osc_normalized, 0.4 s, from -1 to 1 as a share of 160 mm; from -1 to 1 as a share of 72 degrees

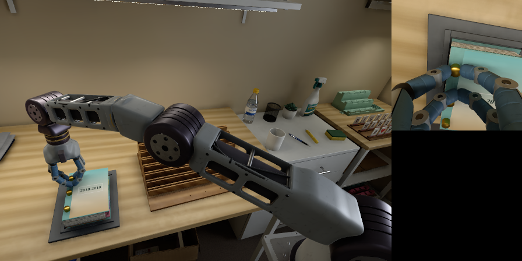R 956 -374 873, -5 12 -99, -94 -34 0, 9, tips 18 -14 146, 18 11 146, -18 6 145, -18 -4 145. Base. Camera 693 164 1458, -19 -79 -58, -98 16 10

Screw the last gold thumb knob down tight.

[0.007, 0.004, -0.001, -0.004, 0.003, -0.052, 1.00, 0.000, 0.000, 0.000, 0.000, 0.000, 0.000, 0.000, 0.000, 0.000, 0.000, 0.000, 0.000, 0.000, 0.000, 0.000]
